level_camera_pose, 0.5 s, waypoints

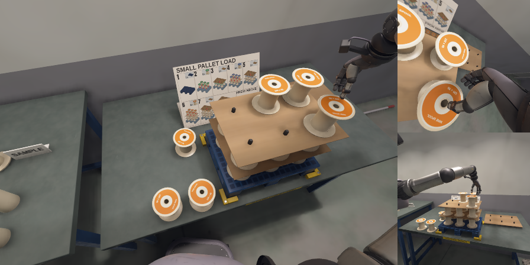R 412 365 399, -7 93 -35, 35 35 87, 51, tips 13 7 105, 17 71 106, 3 71 105, -10 71 102. Base. Camera 756, 0 82 57, 100 0 0
R603591350493593465535535587051t500500500i500500500m500500500r500500500 B500500500

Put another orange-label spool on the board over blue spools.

R576580348494594468533532589052t500499500m500499500
